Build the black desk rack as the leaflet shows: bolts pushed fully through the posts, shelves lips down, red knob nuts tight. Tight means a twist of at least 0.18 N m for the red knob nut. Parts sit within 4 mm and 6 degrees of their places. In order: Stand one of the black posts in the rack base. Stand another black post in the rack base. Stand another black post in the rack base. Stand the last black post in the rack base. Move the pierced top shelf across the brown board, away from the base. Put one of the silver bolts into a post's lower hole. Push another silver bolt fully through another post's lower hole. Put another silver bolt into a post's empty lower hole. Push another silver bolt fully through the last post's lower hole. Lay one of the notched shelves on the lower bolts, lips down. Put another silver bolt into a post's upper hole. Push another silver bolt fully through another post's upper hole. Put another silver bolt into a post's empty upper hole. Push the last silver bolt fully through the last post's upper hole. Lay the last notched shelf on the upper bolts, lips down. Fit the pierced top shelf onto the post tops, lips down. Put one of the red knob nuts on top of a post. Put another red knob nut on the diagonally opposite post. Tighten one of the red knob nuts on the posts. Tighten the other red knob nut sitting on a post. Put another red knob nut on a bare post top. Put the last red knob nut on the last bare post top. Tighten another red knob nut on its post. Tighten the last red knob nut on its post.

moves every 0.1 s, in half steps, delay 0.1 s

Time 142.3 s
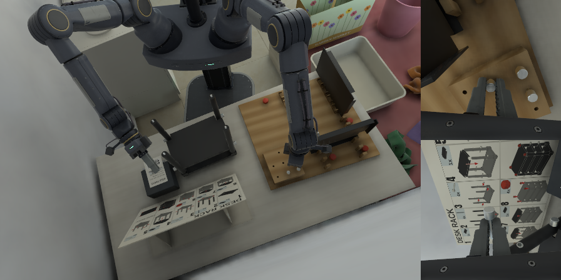C568 R419717304554549431480587546005e363630393 L539759322500600500475500403012e528645378

L499462502
L497442501499498502500
L495436502500496506500e500466519
L490436505498492518500e514468526
L481440510496488528500e535474534
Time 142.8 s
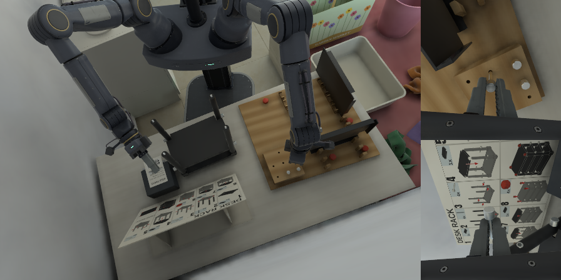C568 R419717304554549431480587546005e363630393 L538749323498600500477499403012e528639381

L468448518493482542500e553480542
L457454525494478553500
L446458532494476557500
L438462537494478559500
L431462539495476562500
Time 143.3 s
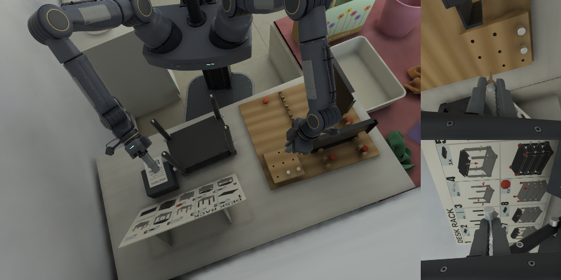C568 R419717304554549431480587546005e363630392 L530736327462592492495489401012e540633392

L431466537495478562500
L433470533495480562500
L436474530494482564500
L441480523494484564500
L443484518494486564500
